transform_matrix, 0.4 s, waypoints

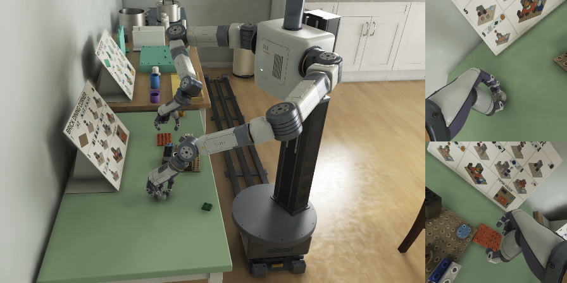R 503 -218 68, 0 0 -100, 88 -47 0, 39, tips 15 10 121, 15 83 120, 7 44 74, -10 40 66, -21 39 59. L 700 107 22, 0 0 -100, -89 46 0, 24, tips 15 -25 125, 24 -63 126, 6 -65 125, -10 -43 56, -22 -42 51. Base. Camera 1144 1085 918, -47 -70 -53, -84 55 3
right matrix: 0.474 0.880 0.005 0.503 0.880 -0.474 -0.002 -0.218 0.001 0.005 -1.000 0.068; gripper: 0.039; thumb: 0.015 0.010 0.121; index: 0.015 0.083 0.120; middle: 0.007 0.044 0.074; ring: -0.010 0.040 0.066; little: -0.021 0.039 0.059
left matrix: -0.462 -0.887 -0.001 0.700 -0.887 0.462 0.003 0.107 -0.002 0.002 -1.000 0.022; gripper: 0.024; thumb: 0.015 -0.025 0.125; index: 0.024 -0.063 0.126; middle: 0.006 -0.065 0.125; ring: -0.010 -0.043 0.056; little: -0.022 -0.042 0.051
base: 0.000 0.000 0.000

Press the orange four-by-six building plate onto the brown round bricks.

right matrix: 0.437 0.900 -0.004 0.515 0.900 -0.437 0.000 -0.235 -0.002 -0.003 -1.000 0.046; gripper: 0.043; thumb: 0.015 0.007 0.119; index: 0.015 0.086 0.119; middle: 0.007 0.044 0.075; ring: -0.010 0.040 0.067; little: -0.021 0.039 0.060
left matrix: -0.462 -0.887 -0.001 0.700 -0.887 0.462 0.003 0.108 -0.002 0.002 -1.000 0.022; gripper: 0.010; thumb: 0.018 -0.044 0.119; index: 0.022 -0.053 0.123; middle: 0.006 -0.056 0.122
